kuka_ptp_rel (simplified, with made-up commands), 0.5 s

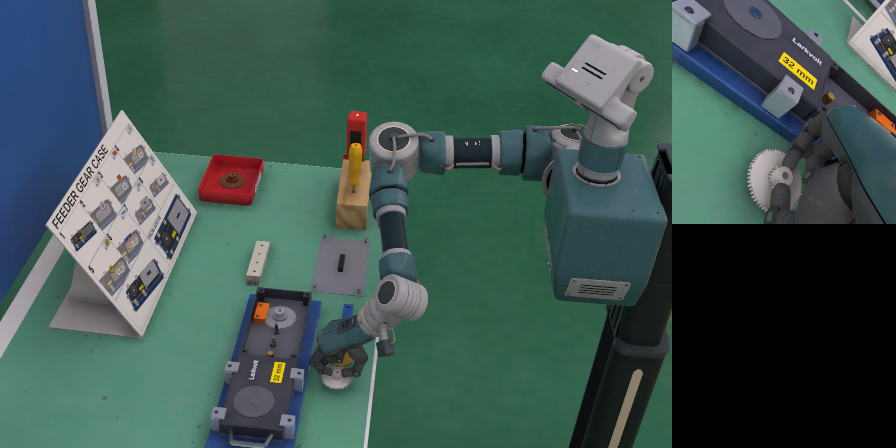R joints 87 2 -109 101 -134 82 -70, 475 158 19, 1 0 -100, 100 -1 1, 5, tips 17 32 107, 18 60 108, 7 44 64, -10 41 58, -21 40 52. Torso joints 689. Base. Camera 400 1291 1236, 6 -79 -60, -99 -10 3

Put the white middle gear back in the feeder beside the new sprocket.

PTP_REL {A1 3.75, A2 1.29, A3 3.19, A4 1.88, A5 4.08, A6 1.67, A7 -2.12}
GRIP(0.0)
SET_middle({middle_x 0.0, middle_y 1.0, middle_z -1.5})
SET_ring({ring_x -0.8, ring_y 1.0, ring_z -1.4})
SET_little({little_x -0.6, little_y 1.6, little_z -1.4})
